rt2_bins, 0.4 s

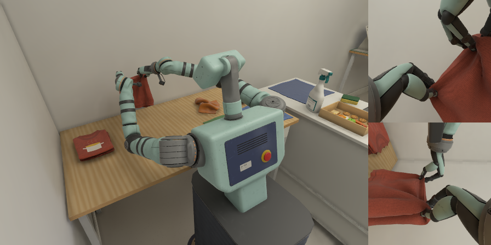R 743 123 1085, 77 -4 -64, 34 87 35, 1, tips 14 30 105, 18 43 106, 7 44 105. L 771 239 1068, 70 -10 -71, -71 -4 -70, 2, tips 10 -27 105, 18 -41 105, 2 -43 107. Base. Camera -401 466 1523, 74 -39 -55, -48 -87 -4

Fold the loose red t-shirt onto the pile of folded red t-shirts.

0 128 128 128 128 128 128 255 128 128 128 128 128 128 128 128 128 128 128 128 128 128 128 255 128 128 128 128 128 128 128 128 128 128 128 128
